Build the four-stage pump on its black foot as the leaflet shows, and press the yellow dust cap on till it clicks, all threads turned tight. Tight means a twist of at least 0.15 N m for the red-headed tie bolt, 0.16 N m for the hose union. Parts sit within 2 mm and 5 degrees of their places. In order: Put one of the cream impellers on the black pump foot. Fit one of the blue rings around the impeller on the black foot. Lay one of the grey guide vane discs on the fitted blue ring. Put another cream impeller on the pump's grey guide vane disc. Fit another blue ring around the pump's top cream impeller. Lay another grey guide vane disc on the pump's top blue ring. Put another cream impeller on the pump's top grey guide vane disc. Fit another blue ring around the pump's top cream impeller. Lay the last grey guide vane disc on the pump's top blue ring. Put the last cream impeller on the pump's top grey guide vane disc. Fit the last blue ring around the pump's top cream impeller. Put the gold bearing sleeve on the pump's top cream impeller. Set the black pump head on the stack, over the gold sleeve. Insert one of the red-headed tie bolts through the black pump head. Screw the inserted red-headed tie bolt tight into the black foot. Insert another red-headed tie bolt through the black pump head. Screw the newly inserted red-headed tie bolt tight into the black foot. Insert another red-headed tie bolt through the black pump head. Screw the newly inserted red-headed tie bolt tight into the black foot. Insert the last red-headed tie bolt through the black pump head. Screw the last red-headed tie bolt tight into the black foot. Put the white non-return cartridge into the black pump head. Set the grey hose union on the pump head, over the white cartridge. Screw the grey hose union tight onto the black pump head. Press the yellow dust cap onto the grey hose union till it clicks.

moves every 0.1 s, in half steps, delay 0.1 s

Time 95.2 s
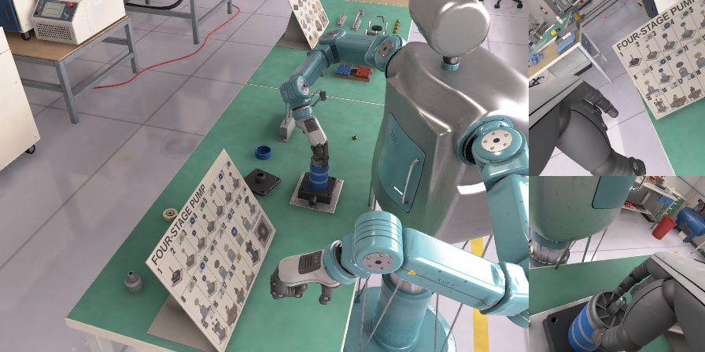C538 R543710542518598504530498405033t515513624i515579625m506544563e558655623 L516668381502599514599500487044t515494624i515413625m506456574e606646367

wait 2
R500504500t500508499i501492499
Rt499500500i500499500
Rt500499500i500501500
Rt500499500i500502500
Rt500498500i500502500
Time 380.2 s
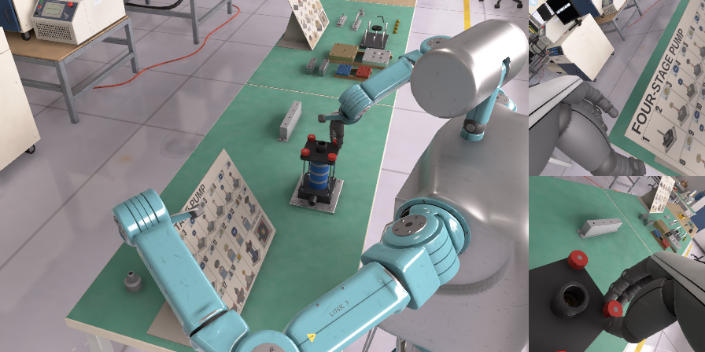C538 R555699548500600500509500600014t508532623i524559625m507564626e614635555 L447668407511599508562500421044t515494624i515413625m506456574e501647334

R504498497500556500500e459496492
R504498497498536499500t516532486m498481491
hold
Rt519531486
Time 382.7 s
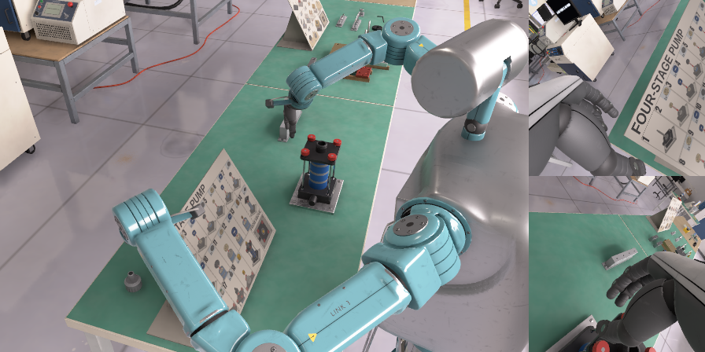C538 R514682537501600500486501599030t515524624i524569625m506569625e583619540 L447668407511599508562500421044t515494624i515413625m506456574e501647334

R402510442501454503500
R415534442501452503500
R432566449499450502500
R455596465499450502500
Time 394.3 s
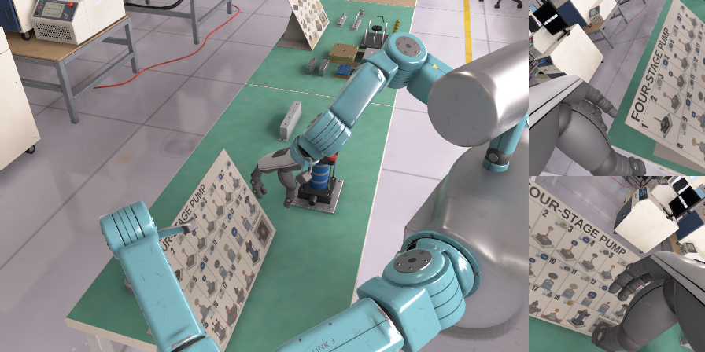C538 R507668445500600500418500558050t515514624i524579625m506580625e575607486 L447668400512599507550500414044t515494624i515413625m506456574e490646321

R500500504 B497505496
B495506494
B488513488
B481521481
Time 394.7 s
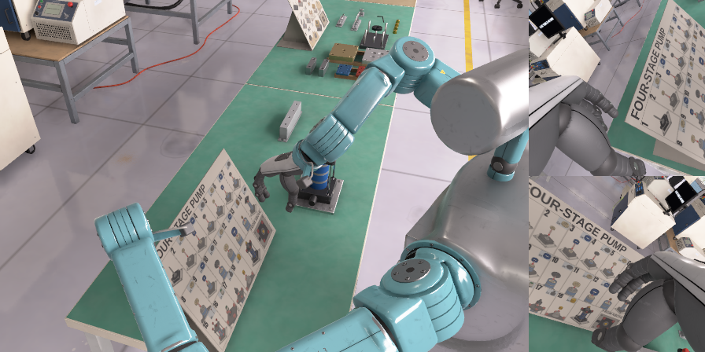C538 R508668444500600499420500560050t515514624i524579625m506580625e577607482 L447668400512599506548499412044t515494624i515413625m506456574e488646319

B476528475
B472535470
B468540465
B464544461
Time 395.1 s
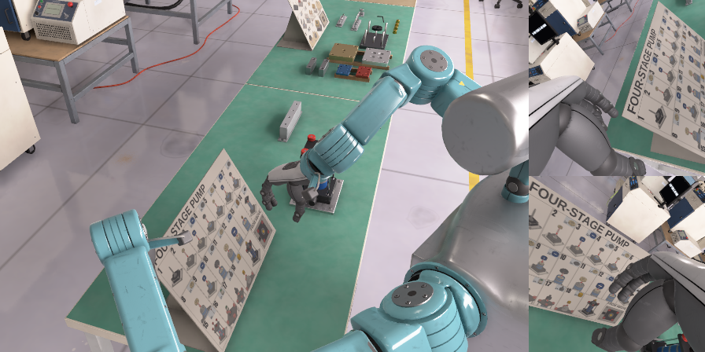C538 R512668434500600499425500566050t515514624i524579625m506580625e585607465 L448668395513599505541499409044t515494624i515413625m506456574e481646310

B461547459
B459549457
B458551455
B457553453
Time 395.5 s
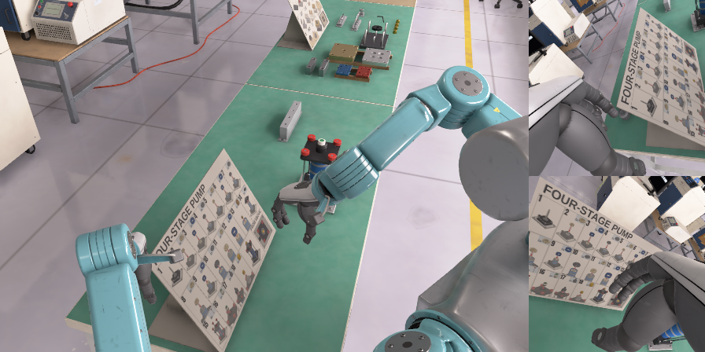C538 R517668418500600500434500575050t515514624i524579625m506580625e594607439 L449668388513599504529500404044t515494624i515413625m506456574e471646299

B458553454
B459551455
B460549457
B462546459
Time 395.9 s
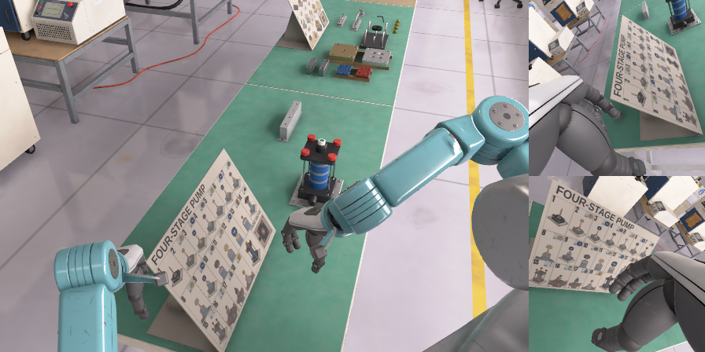C538 R520668400500600500446500584050t515514624i524579625m506580625e599607410 L448668380514599502515500401044t515494624i515413625m506456574e457646290

B465542463
B469537467
B474532471
B479526477
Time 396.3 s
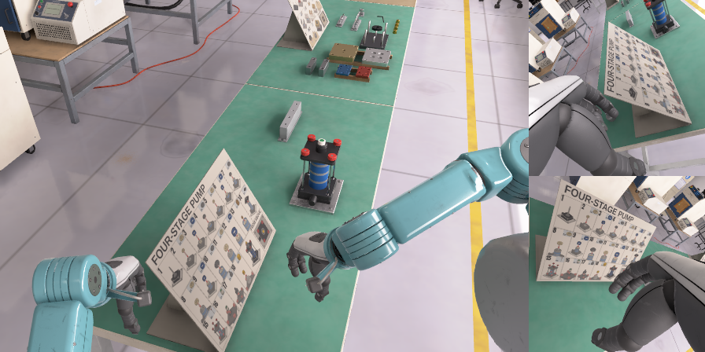C538 R521668386500600500455500589050t515514624i524579625m506580625e600607389 L447668374514599500504500400044t515494624i515413625m506456574e447646284

B483519483
B489512488
B495506494
B499503498
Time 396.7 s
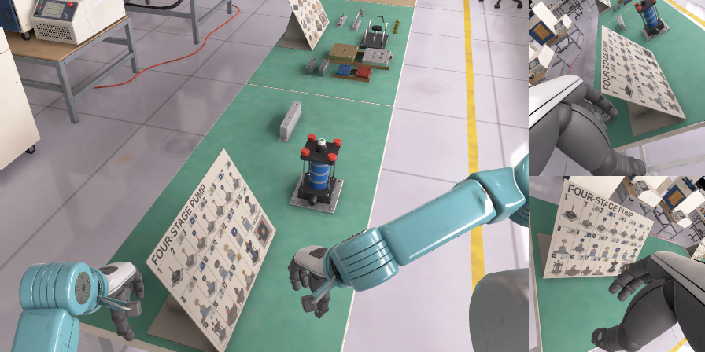C538 R521668380500600500460500592050t515514624i524579625m506580625e600607381 L446668372514599500499500400044t515494624i515413625m506456574e443646282

B500505497
B501510494
B501515490
B501520487
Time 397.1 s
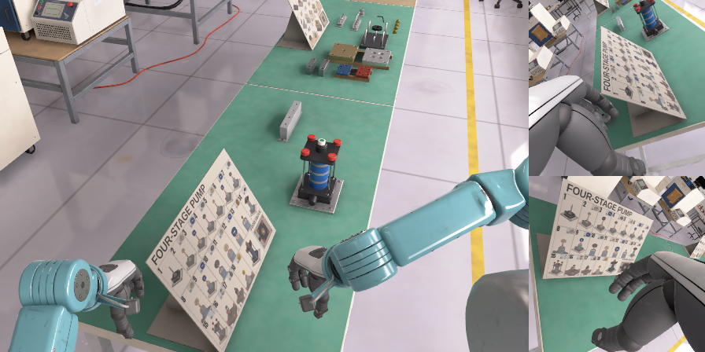C538 R519668381500600500461500592050t515514624i524579625m506580625e598607380 L445668373514599499497500400044t515494624i515413625m506456574e439646284

B501524485
B502529482
B502533479
B503537476
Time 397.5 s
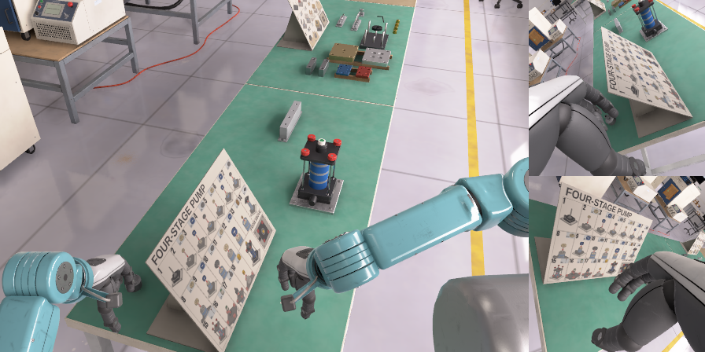C538 R513668380500600500466500594050t515514624i524579625m506580625e591607375 L438668377514599499492500400044t515494624i515413625m506456574e427646288

B503541473
B504545471
B504548469
B504551467
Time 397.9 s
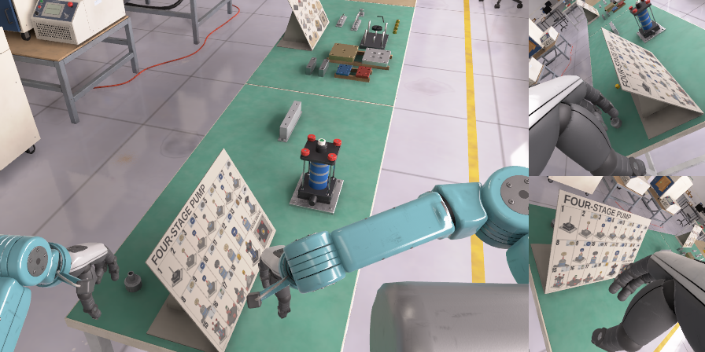C538 R503668381500600500474500597050t515514624i524579625m506580625e580607369 L428668384513599497484500401044t515494624i515413625m506456574e408646297

B505555464
B505558462
B506561461
B506563460
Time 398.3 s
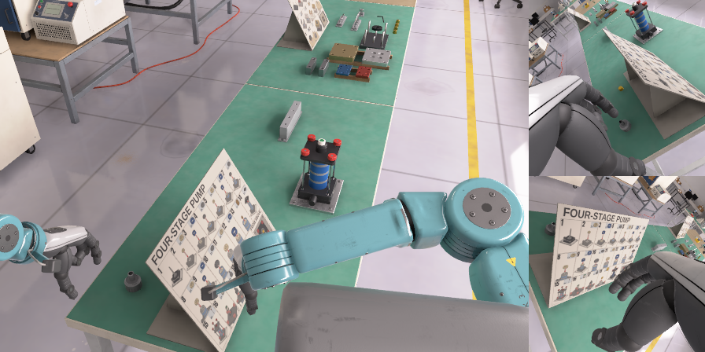C538 R490668384500600500485500599050t515514624i524579625m506580625e564607363 L416668395513599496472500404044t515494624i515413625m506456574e386646311

B506565458
B506567456
B507569455
B507570454
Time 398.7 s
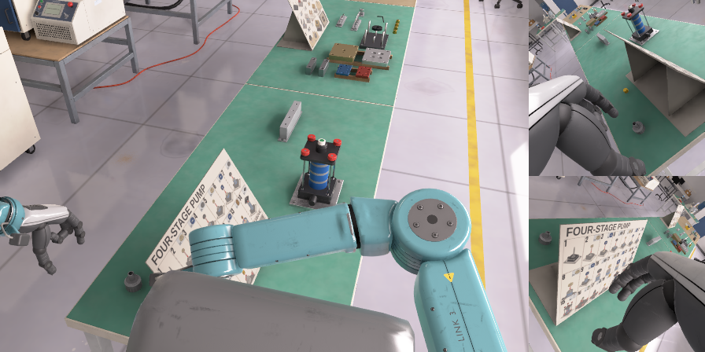C538 R475668388500600500498500600050t515514624i524579625m506580625e546607358 L403668410512599494460500408044t515494624i515413625m506456574e362646331

B507571454
B507572454
B507573453
B507573453
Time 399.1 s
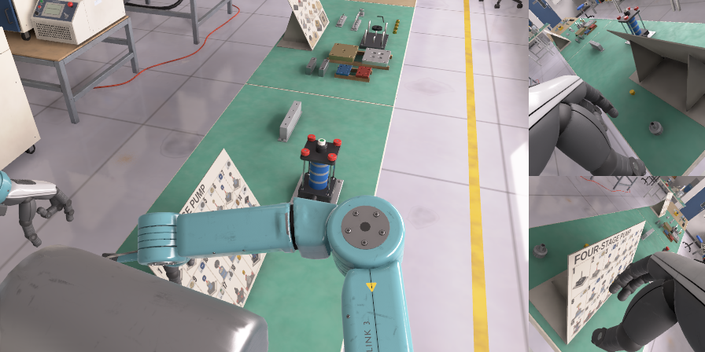C538 R459668396500600500513500599050t515514624i524579625m506580625e525607355 L391668427511599492447500415044t515494624i515413625m506456574e339646355

B507572453
B508572453
B507571454
B507570455
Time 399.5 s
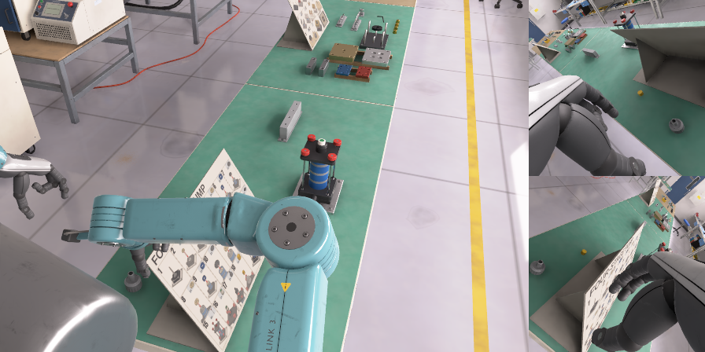C538 R445668405500600500527500596050t515514624i524579625m506580625e504607356 L382668446510599491435500424044t515494624i515413625m506456574e320646383

B507569455
B506567456
B506565458
B506563460
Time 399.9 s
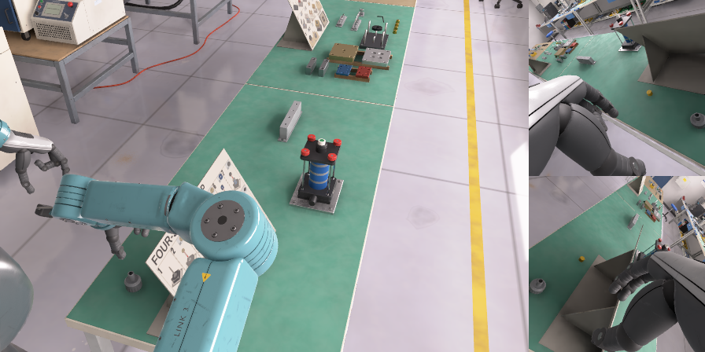C538 R433668416500600500540500591050t515514624i524579625m506580625e485607359 L376668466509599489425500433044t515494624i515413625m506456574e306646411

B506560461
B505557462
B505555464
B504552467
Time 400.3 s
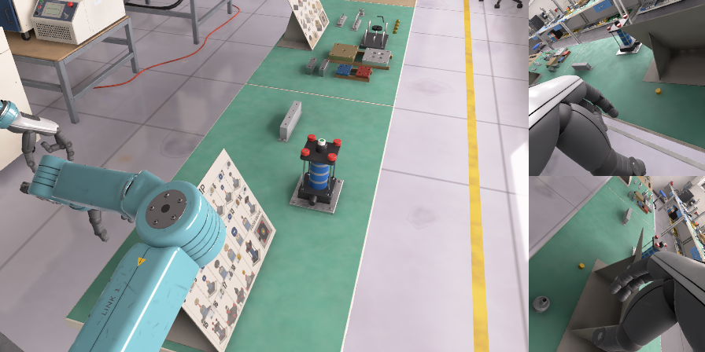C538 R424668427500600500551500586050t515514624i524579625m506580625e468607364 L374668483508599488418500443044t515494624i515413625m506456574e297646436

B504548469
B504544471
B503540474
B502536477
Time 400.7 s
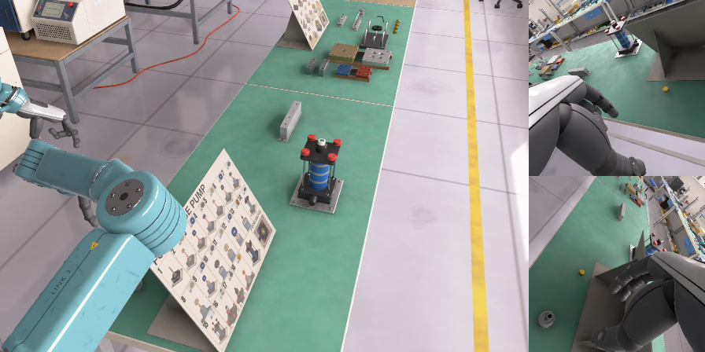C538 R417668436500600500559500581050t515514624i524579625m506580625e456607369 L373668497506599488413500451044t515494624i515413625m506456574e293646456

B502533479
B502528482
B502524485
B502519487
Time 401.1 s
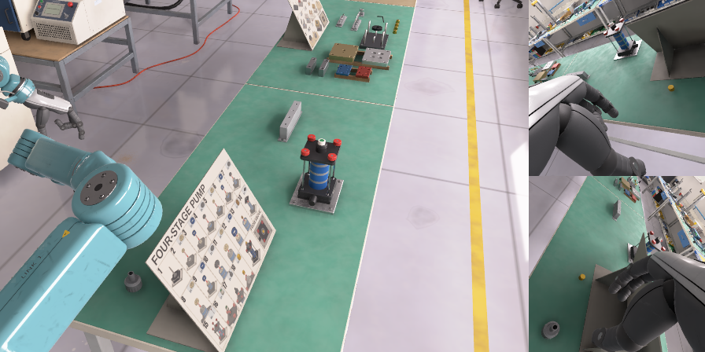C538 R413668443500600500564500577050t515514624i524579625m506580625e449607372 L373668506506599487410500456044t515494624i515413625m506456574e290646470

B501514490
B500510494
B500505497
hold
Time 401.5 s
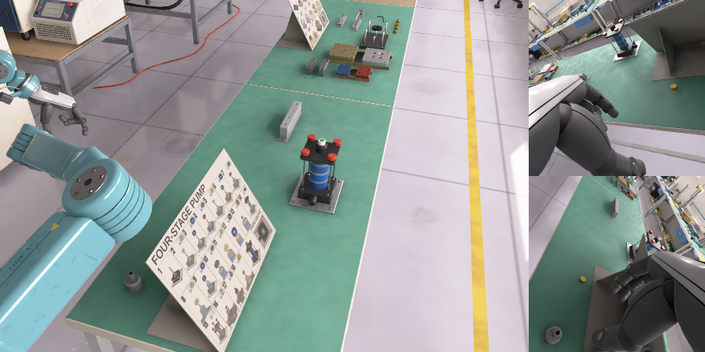C538 R412668445500600500566500575050t515514624i524579625m506580625e446607374 L373668510505599487409500459044t515494624i515413625m506456574e290646474

hold
R504532500
R504568505e511548513
R506602505e517586520 Le500500500
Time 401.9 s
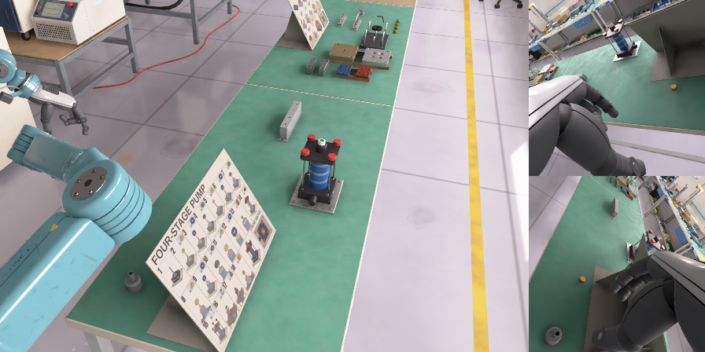C538 R413672445500600500566500575050t515514624i524579625m506580625e447612375 L373668509505599487409500459044t515494624i515413625m506456574e290646474

R509620505500502500500e518612518
R509630505e511626514
R508630506e504626505
R509630505501502498500e497626496
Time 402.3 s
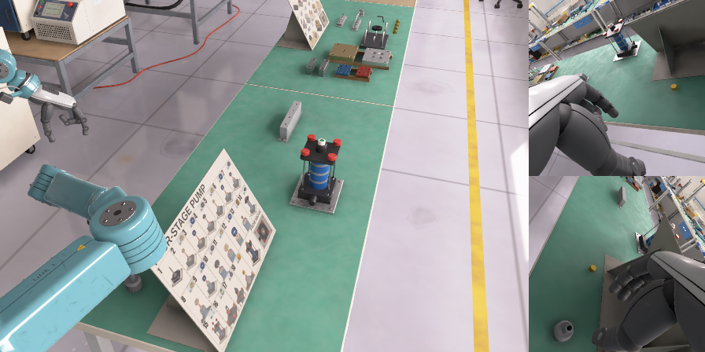C538 R415698447499600500567501574050t515514624i524579625m506579625e450638378 L373668509505599487409500459044t515494624i515413625m506456574e290646474

R509624505e490622488
R509602505e487598486
R507574504e487568486
R504540502e491538491
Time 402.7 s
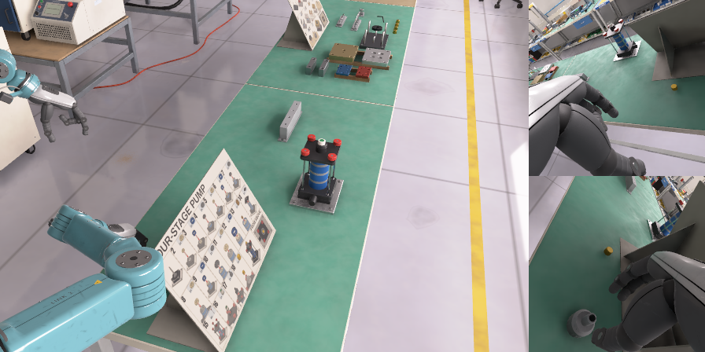C538 R416722448500600500567500574050t515514624i524579625m506579625e447659376 L373668509505599487409500459044t515494624i515413625m506456574e290646474

hold
hold
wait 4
R497500501
hold
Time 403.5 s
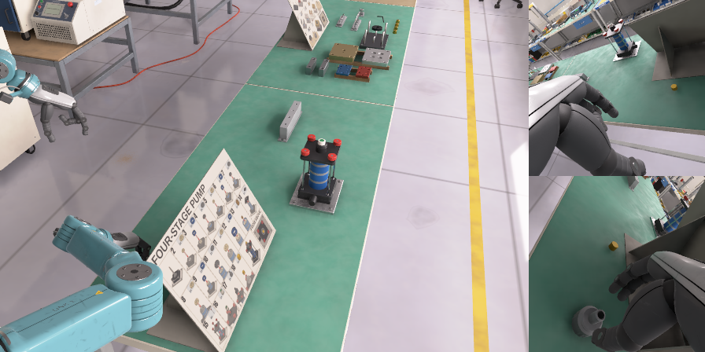C538 R417725448500600500567500574050t515514624i524579625m506579625e447660375 L373668509505599487409500459044t515494624i515413625m506456574e290646474

hold
hold
R502536501e491536491
R502568501e481566481
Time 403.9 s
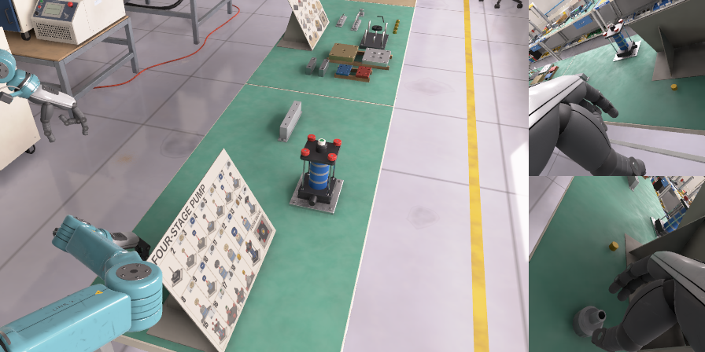C538 R416726448500600500567499574050t515514624i524579625m506579625e446663375 L373668509505599487409500459044t515494624i515413625m506456574e290646474

R501572498e475568478
R500556500e478552482
R501532498
R500512500
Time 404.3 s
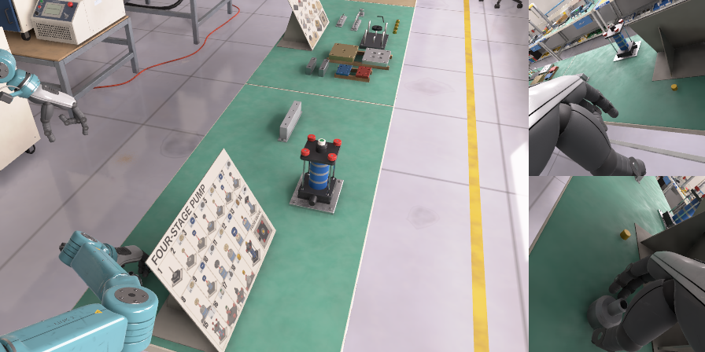C538 R416740448500600500567500574050t515514624i524579625m506579625e441674371 L373668509505599487409500459044t515494624i515413625m506456574e290646474

hold
hold
hold
Lt500502500i501497500m500500504
Lt500507501i504491501m499495523
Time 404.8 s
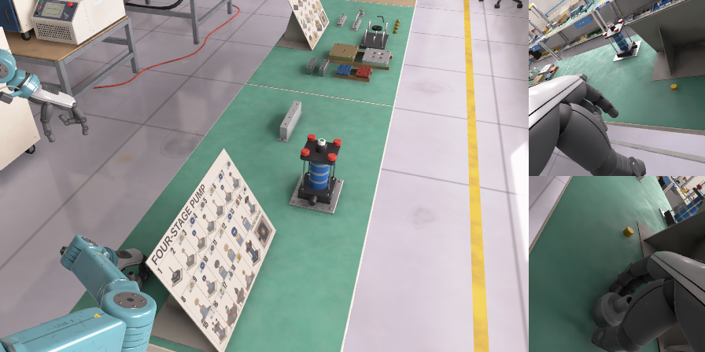C538 R416740448500600500567500574050t515514624i524579625m506579625e441674371 L373668509505599487409500459044t515494624i515413625m506456574e290646474

Lt500514500i506485500m498472544
Lt500515498i506486498m498448544
Lt501511498i506491498m499446527
Lm503462508
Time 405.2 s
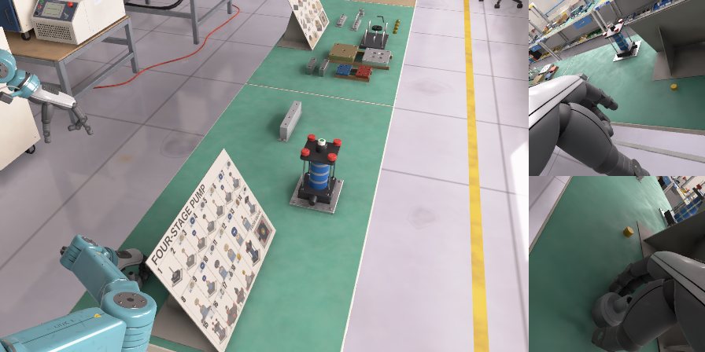C538 R417740448500600500567500574050t515514624i524579625m506579625e441674371 L373668509505599487409500459084t515508624i521397625m504421623e290646474

Lm502482501
Lm502493500
hold
Rt500503500i500497500m500497500 Lt500498501i500506502m500502500
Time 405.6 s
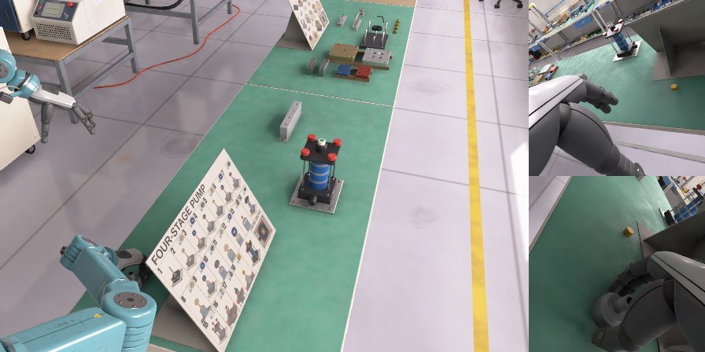C538 R417740448500600500567500574050t515514624i524579625m506579625e441674371 L373668509505599487409500459096t516512623i524394624m506394626e290646474

Rt500505500i500495500m500495500 Lt500492501i500512501m500508499
Rt500505500m500495500e497510494 Lt499489501i500514501m500511500
Rt500505500i500495500m500495500 Lt500487501i500510500m500512500
Rt500504500i500495500m500495500 Li500510499m500512500
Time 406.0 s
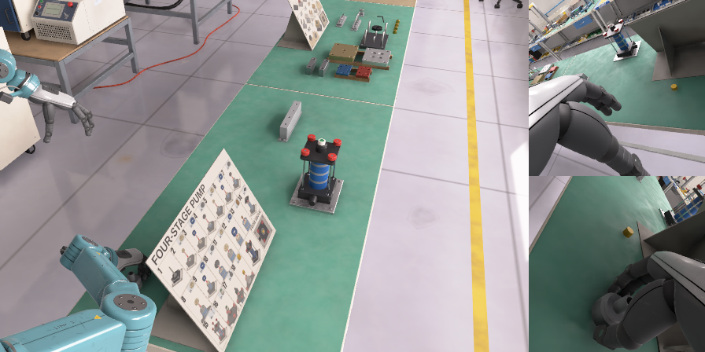C538 R417740448500600500567500574040t515519624i524574625m506574625e441676371 L373668509505599487409500459081t515502625i524408626m506405625e290646474

Rt500504500i500495500m500495500 Lt500495499i500511500m500512500
R500500500t500499500i499500500m500498500 Lt500497498i500511500m500512500
Rt501506499i499498499 Lt499492499i500512500m500512500
Rt501512498i499496499m500496499 Lt500489500i500512500m500512500
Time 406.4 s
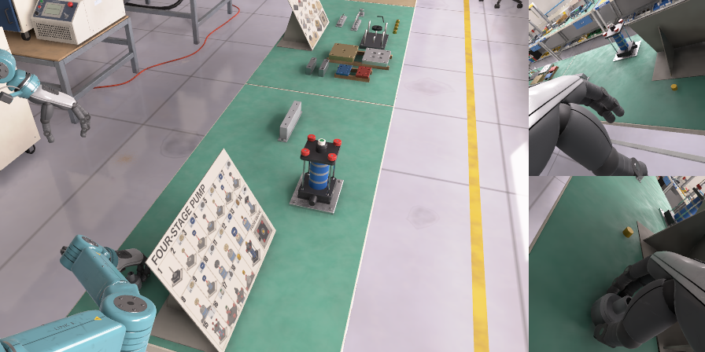C538 R417740448500600500567500574037t515519625i524572625m506571625e441676370 L373668509505599487409500459059t515494624i524422626m506420625e290646474

Rt501517497i499493499m500494498 Lt500488500i500505500m500511500
Lt500489500i500505500m500505500
R500498500t501516496i499491498m500491497 Lt500489500m500504500
R500494500 L504502500t500499500i500503500
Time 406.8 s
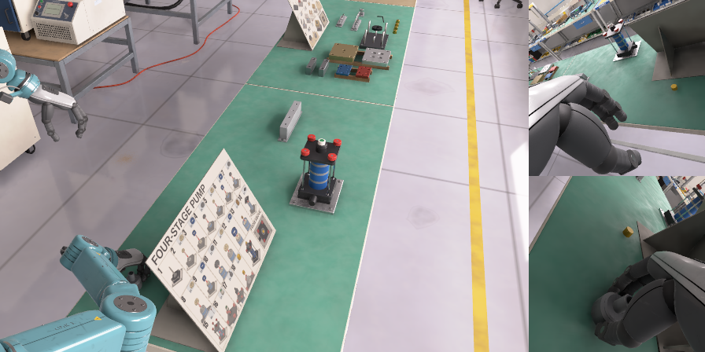C538 R417740448500600500567500574034t515522624i524572625m506571625e441676370 L373668509505599487409500459036t515480624i524430626m506429625e290646474

R500482500 L523518494502496501500t500495499i499505499m500505499
R500468500 L547538488502492501500t500497500i500501500m500501500
R506446497 L570558482504488502500t500495499i500501499m500501499
R512424490 L585570479505486503500t501491498i500503499m500503499
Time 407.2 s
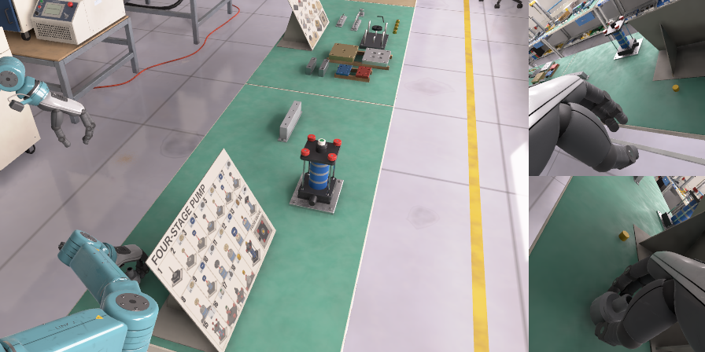C538 R417733448500600500567500574034t515522624i524571625m507570625e443673370 L382675507505599489411499454029t515476624i524432625m506432625e295650476

R524406481500498500500e548456489 L593576476505486503500t500499500i500498500m500498500
R534394473500494500500e557446482 L593576476504484502500m500498501
R539388468497494501500e558444476 L592576478505484503500
R539388468497494501500e551444475 L593574476506484501500
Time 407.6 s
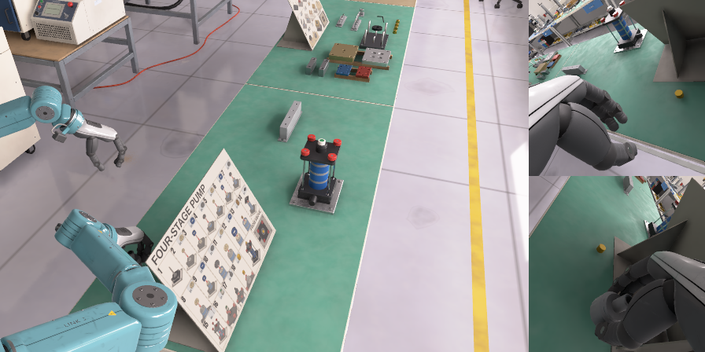C538 R423711442500600501565500576034t515522624i524571625m507570625e455663367 L402692502504600492417499444029t515475624i524431625m506431625e311659477

R539388468498494499500e548442473 L593576476506484501500
R542386468500494500500e544440471 L592576478505484503500t500501500
R542388468500494500500e538442470 L592576478505486503500
R540388467497494501500e534442470 L594576479505486503500
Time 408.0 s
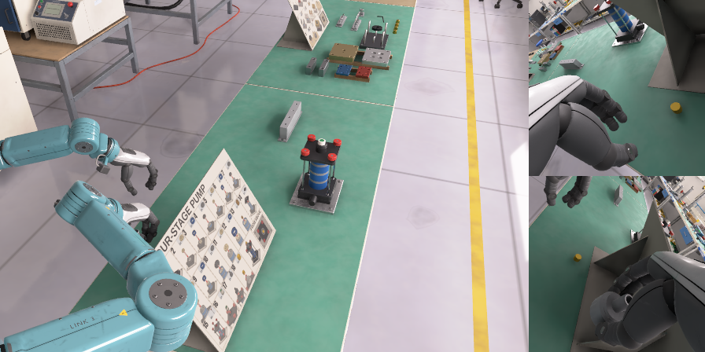C538 R432687435500600501561499579034t515522624i524571625m507570625e464651360 L422708498502600496424499436030t515475624i524431625m506431625e331668473

R539386468497494501500e529440470 L594576479505484503500
R540388467498494499500e526440468 L590572479505484503500
R545392465500494500500e524444463 L573560481505488503500
R551400459500494500500 L552544486504490502500
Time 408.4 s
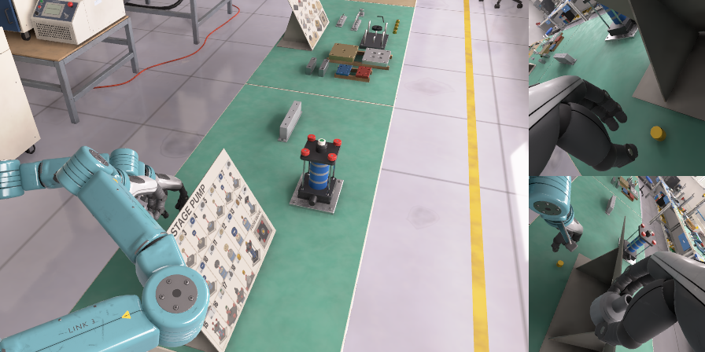C538 R441663428500600501558499582034t515522624i524571625m507570625e470638353 L441723493500600499430499428030t515476624i524431625m506431625e352671463

R566424446500494500500 L528522494503494499500
R581452434497494501500
R591478425497494501500 L499502502
R594494423500494500500
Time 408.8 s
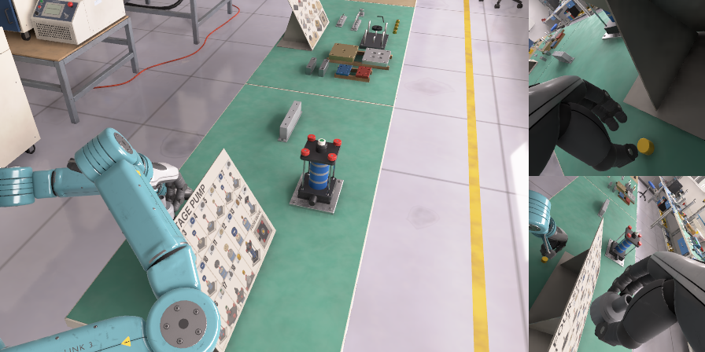C538 R457651414500600500554500584034t515522624i524571625m507570625e476635336 L444726492500600500432500426030t515476624i524431625m506431625e356672460

R594502423500494500500
R594502423500494500500e506508393
R594508423500494500500e498510400 L500500500
R594518423498494499500e491518408
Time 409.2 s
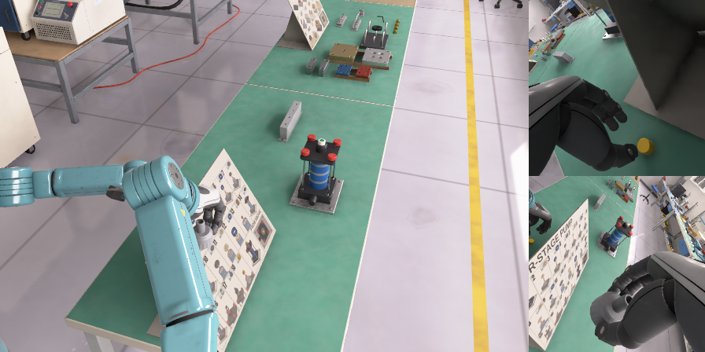C538 R478652398500600500550500587034t515522624i524571625m507570625e478638313 L444726492500600500432500426030t515476624i524431625m506431625e356672460

R593528424498496499500
R591536425500496500500
R588542426500494500500
R586542430500494500500
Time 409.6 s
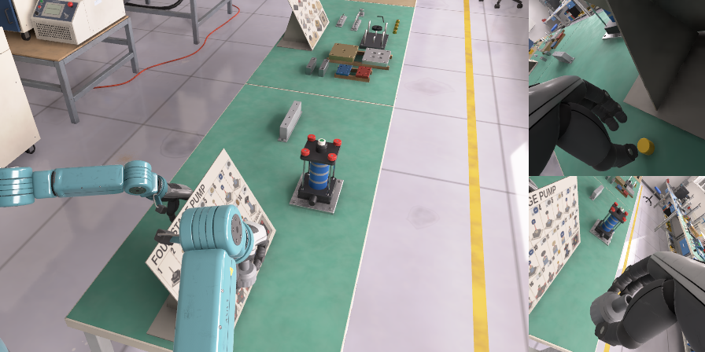C538 R497659381500600500546500589034t515522624i524571625m507570625e474641295 L444726492500600500432500426030t515476624i524431625m506431625e356672460

R570534444500496500500
R551526459
R527514478499498497500
hold
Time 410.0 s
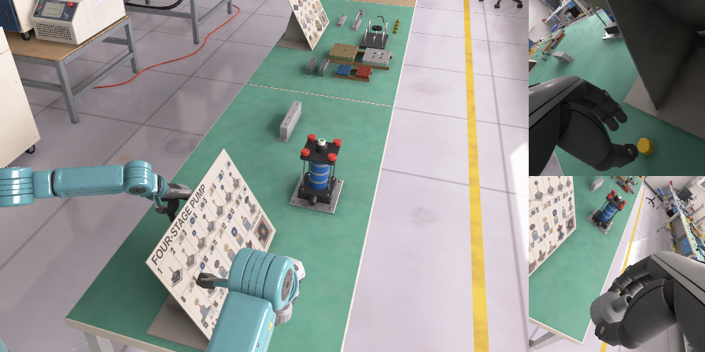C538 R509665372500600500544500590034t515522624i524571625m507570625e471642288 L444726492500600500432500426030t515476624i524431625m506431625e356672460

hold
hold
hold
L500534500
L500568500
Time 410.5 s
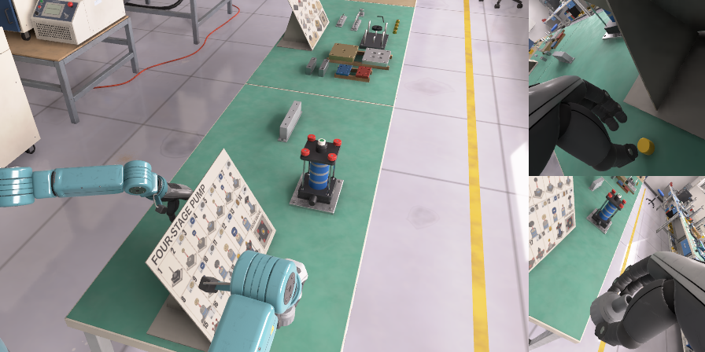C538 R509665372501600500544500590034t515522624i524571625m507570625e471641288 L445727492500600500432500426030t515476624i524431625m506431625e356672459

L498574499
L500556500
L499530502
L500510500
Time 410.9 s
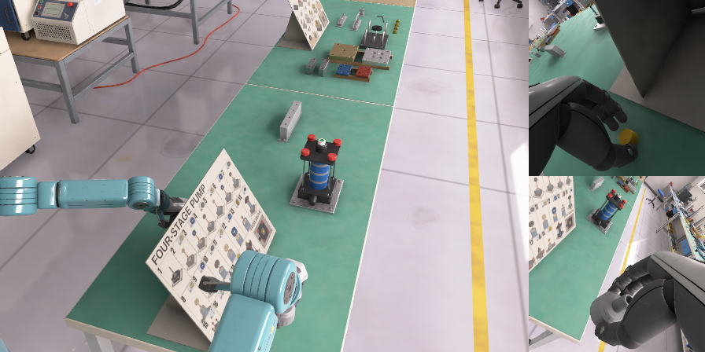C538 R509665372501600500544500590034t515522624i524571625m507570625e471642288 L444740492500600500432500426030t515476624i524431625m506431625e359676455

hold
hold
Rt500517497i500491499m499493498 Lt500498500i500502500m500503500
Rt500518496m499492497 Lt500496500i500504500m500505500
Rm499492498 Lm500505500
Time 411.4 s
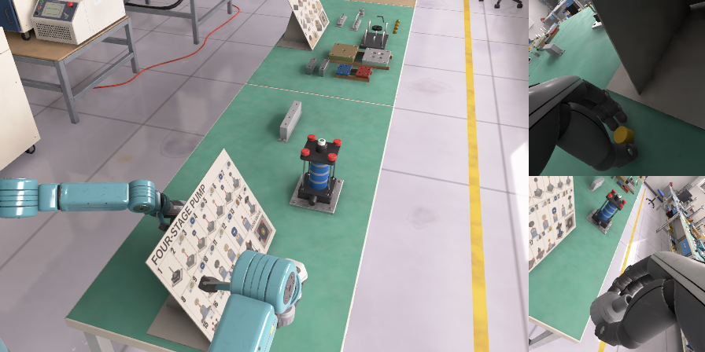C538 R509665372501600500544500590034t514522624i524571625m506570625e471642288 L444741492500600500432500426028t515475624i524431625m506432625e359676454

Rt502518496i499491498 Lt500496500i500504500m500505500
Lt500497500i500504500m500505500
Lt500497500i500504500m500505500
Lt500501500i500504500m500501499
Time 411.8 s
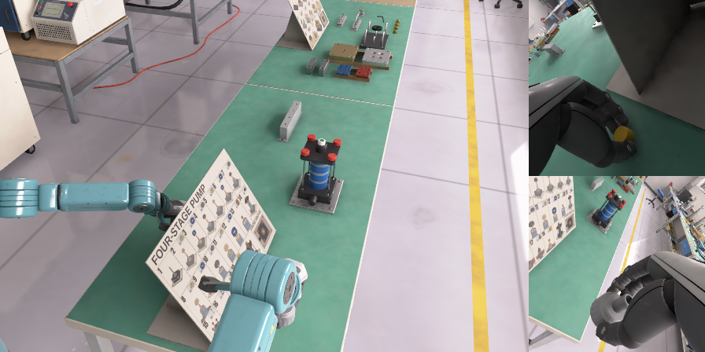C538 R509665372501600500544500590033t514522624i525571626m506570625e471642288 L444741492500600500432500426019t516471624i524437625m506438626e359676454

Li500504500m500500499
Li500504500
Li500504500
L500498500i500505500
